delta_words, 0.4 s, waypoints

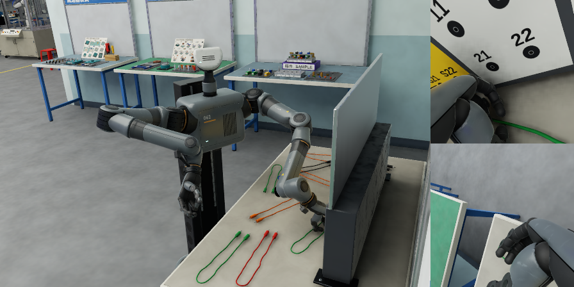R -116 717 1164, 41 23 -88, -57 82 -5, 36, tips 17 20 124, 26 73 124, 6 73 125, -13 40 67. L 363 924 1269, 1 100 0, -100 1 -5, 4, tips 18 -32 106, 25 -61 107, 6 -44 75, -13 -40 67. Base. Camera 921, -2 39 92, 100 6 0

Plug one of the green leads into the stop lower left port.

R right 1 down 1 near 1 tipaway 0 open 1t500500500i500500500m500500500r500500499 L down 5 away 1 tipaway 0 close 3t500498501i500502501m500500500r500500500 B500500500
